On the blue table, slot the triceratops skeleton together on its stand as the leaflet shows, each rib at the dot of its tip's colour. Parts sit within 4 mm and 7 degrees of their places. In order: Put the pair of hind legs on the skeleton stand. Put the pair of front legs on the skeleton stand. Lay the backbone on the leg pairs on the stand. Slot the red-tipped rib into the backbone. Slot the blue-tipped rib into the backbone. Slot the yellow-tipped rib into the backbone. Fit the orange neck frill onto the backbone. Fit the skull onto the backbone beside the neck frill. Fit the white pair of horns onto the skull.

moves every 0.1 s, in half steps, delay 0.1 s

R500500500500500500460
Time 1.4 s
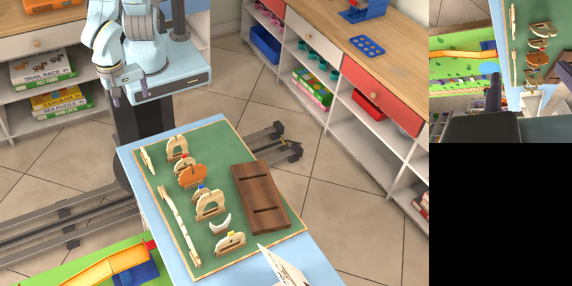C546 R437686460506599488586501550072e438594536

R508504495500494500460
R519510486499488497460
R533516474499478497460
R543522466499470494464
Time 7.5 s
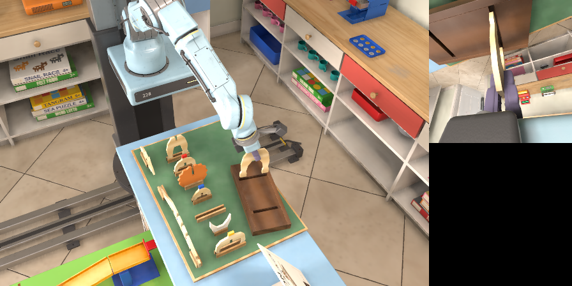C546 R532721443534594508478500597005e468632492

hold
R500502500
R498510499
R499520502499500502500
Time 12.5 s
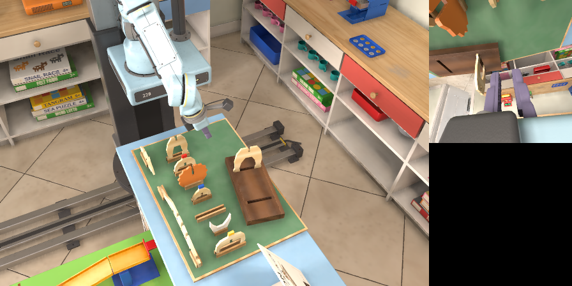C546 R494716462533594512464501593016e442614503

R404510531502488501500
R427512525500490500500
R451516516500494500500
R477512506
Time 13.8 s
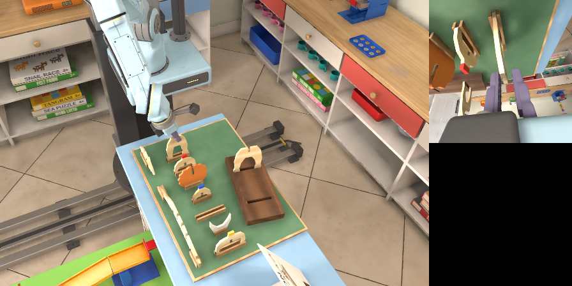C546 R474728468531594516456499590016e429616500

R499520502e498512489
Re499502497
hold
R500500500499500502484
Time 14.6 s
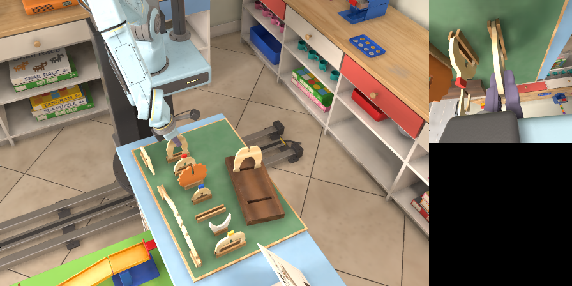C546 R474733468531594516456499590006e429619498

hold
hold
hold
R500480500
R500458500
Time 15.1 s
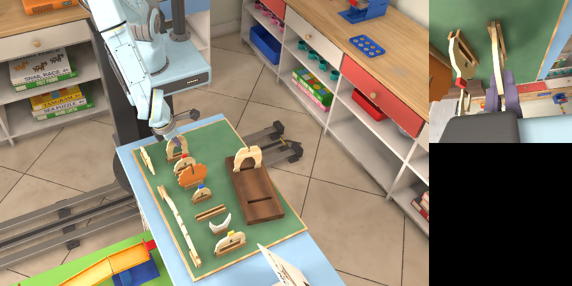C546 R474733468531594516456499590005e429619498

R502438501
R507428497
R525420480501502498500
R547422464501506498500e520482520
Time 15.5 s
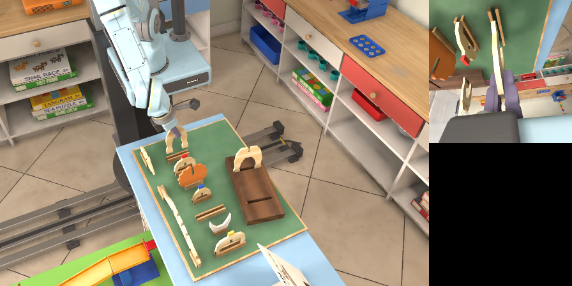C546 R474721468530594516456499590005e429612505

R570444447500508500500e534502496
R582470439500508500500
R591488432500508500500
R594498432498510499500
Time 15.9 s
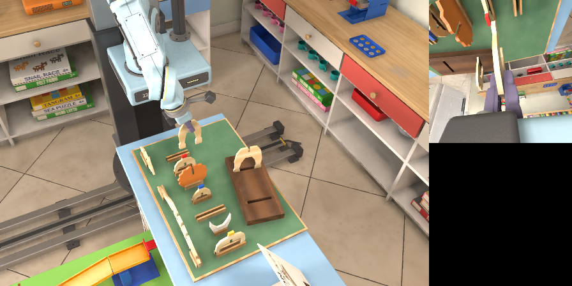C546 R488708458531594515460499592005e436612505

R591502432498510499500
R592502431498510499500
R592502431498510499500
R591504432500510500500e565566458
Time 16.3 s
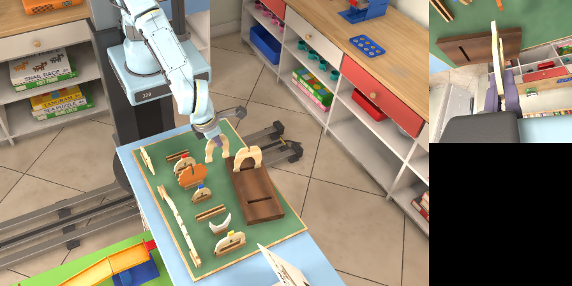C546 R508708443533594512467499594005e450621496

R588512433500510500500e565576458
R584524435498510499500
R572544447498508499500
R558558459498506499500
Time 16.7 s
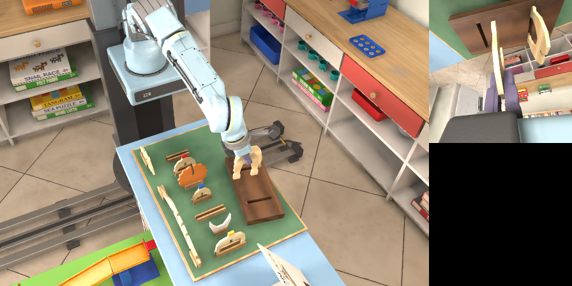C546 R527710429533594510474499597005e465638487

R534562472
R515552488
R502530497
hold
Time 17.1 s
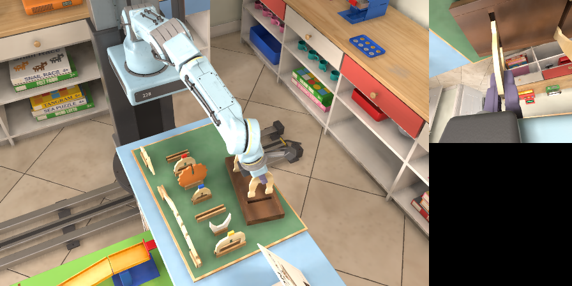C546 R535722423534594509476499597005e473652483

hold
hold
R501510498
R501520498499500502500
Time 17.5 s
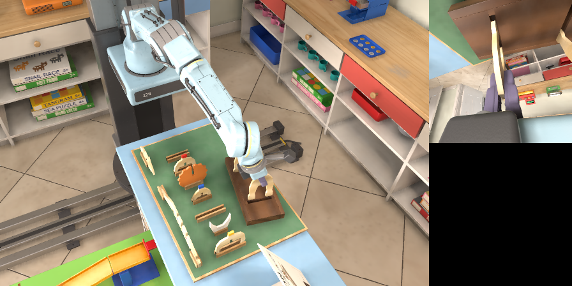C546 R535723423534594509476500597005e473653483

R500524500
R500520500
R498518499
R500518500
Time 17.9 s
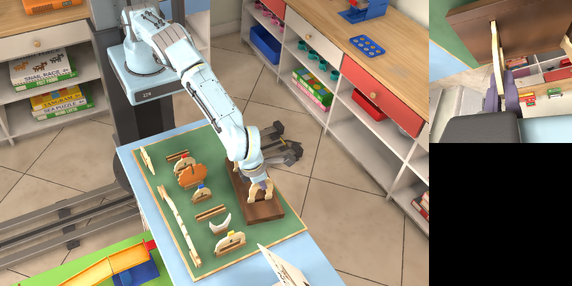C546 R535727422533594508476500597005e474655482

R500512500
hold
hold
R500504500500500500510
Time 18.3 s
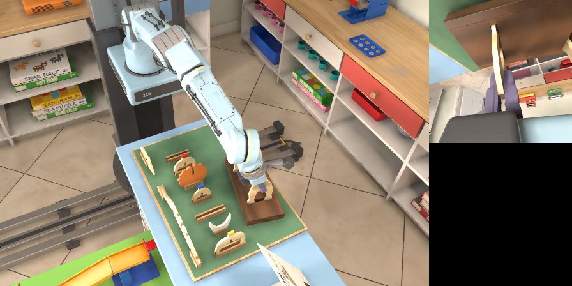C546 R535729422534594508476500597005e474656482

R500504500500500500507
hold
hold
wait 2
R499498497
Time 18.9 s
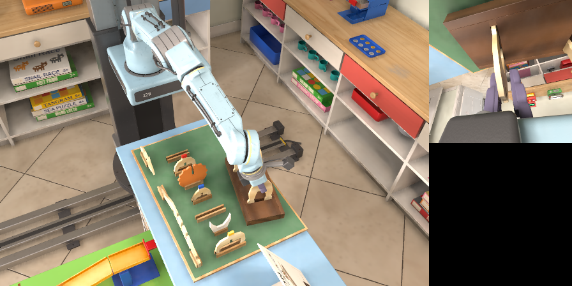C546 R535730422534594508476500597013e474656482

R500492496
R501474498
R500456500
R496444500499496502500
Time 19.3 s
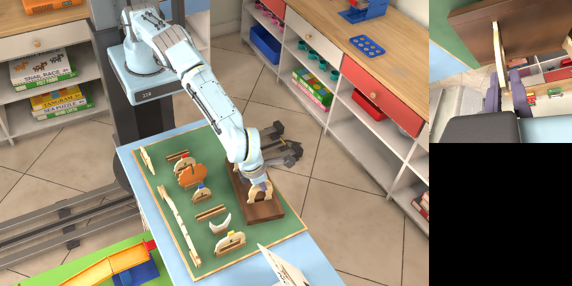C546 R535726422534594508476500597013e474655482

R491446496497490501503
R479464491493482503500
R467488488490472505500
R463502488488468507500
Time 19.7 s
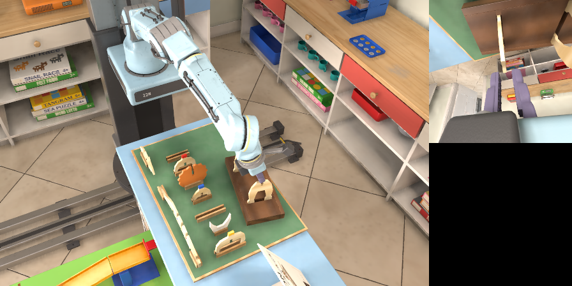C546 R532717421531595508467503594016e473651483

R463506488487468506500
R463508488487466506500
R461510487488466507500
R463508488488466507500e475500494
